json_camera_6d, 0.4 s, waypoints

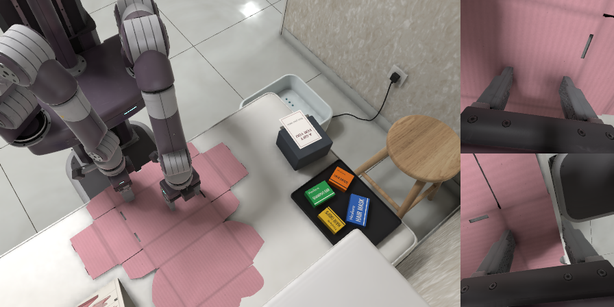R -302 94 1131, 0 51 86, -51 -74 44, 71. L -132 123 1118, -2 49 87, 80 -52 30, 70. Base. Camera 1754, 2 -48 -88
{"right": {"position": [-0.302, 0.094, 1.131], "rotation": [-0.863, 0.434, -0.259, -0.506, -0.742, 0.440], "gripper": 0.071}, "left": {"position": [-0.132, 0.123, 1.118], "rotation": [-0.599, -0.705, 0.379, 0.800, -0.516, 0.305], "gripper": 0.070}, "base": [0.000, 0.000, 0.000]}

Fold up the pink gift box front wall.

{"right": {"position": [-0.300, 0.101, 1.127], "rotation": [-0.862, 0.434, -0.263, -0.508, -0.737, 0.447], "gripper": 0.070}, "left": {"position": [-0.133, 0.126, 1.128], "rotation": [-0.599, -0.708, 0.373, 0.800, -0.516, 0.305], "gripper": 0.070}, "base": [0.000, 0.000, 0.000]}
